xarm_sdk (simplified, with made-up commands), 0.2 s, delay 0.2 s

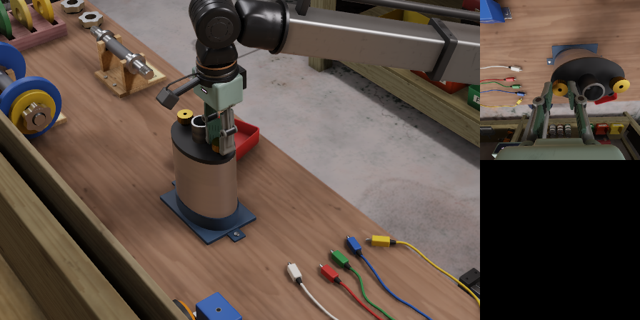R 897 -380 197, 0 0 -100, -1 -100 0, 27. Camera 1491 504 1011, -45 -63 -63, -80 60 -2
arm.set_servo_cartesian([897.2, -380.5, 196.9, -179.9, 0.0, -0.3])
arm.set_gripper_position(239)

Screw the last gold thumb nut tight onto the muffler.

arm.set_servo_cartesian([897.4, -380.6, 195.1, -179.9, 0.0, -11.4])
arm.set_gripper_position(206)
